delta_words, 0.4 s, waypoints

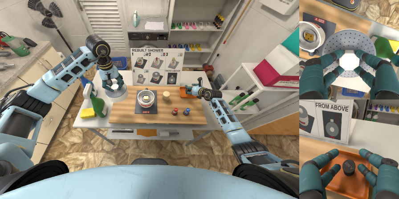R 304 596 506, -21 61 77, 97 0 26, 38, tips 19 -27 131, 19 27 131, -19 26 131, -19 -26 132. L -190 428 373, 0 100 0, -96 0 -30, 21, tips 19 19 130, 19 -19 130, -19 -17 130, -19 17 130. Base. Head 1 56. Camera 702, 0 83 56, 100 0 0

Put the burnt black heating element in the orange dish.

R left 12 up 46 near 15 ccw 3 close 2t500501500i500499501m500500500r500500500 L right 0 close 15t499478490i504537476m504533479r504465477 B500500500
